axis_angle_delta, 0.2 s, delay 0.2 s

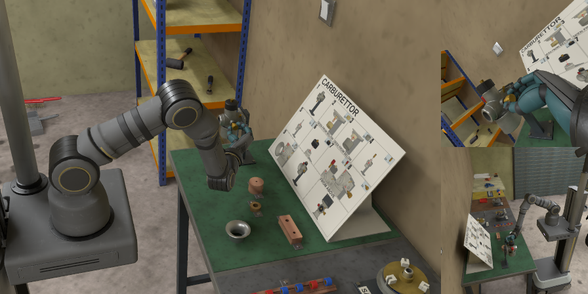R 524 252 159, 0 100 0, 98 0 20, 14, tips 12 25 104, 20 51 105, 5 52 105. Base. Camera 89 -865 903, 27 78 -56, 95 -29 6

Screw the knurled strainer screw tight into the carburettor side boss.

position: -0.1 0.0 0.0; rotation: 0.00 1.00 0.00 56.0; gripper: 0.0; thumb: 0.1 0.9 -0.2; index: -0.1 -0.4 -0.1; middle: 0.0 -0.4 -0.1
base: 0.0 0.0 0.0
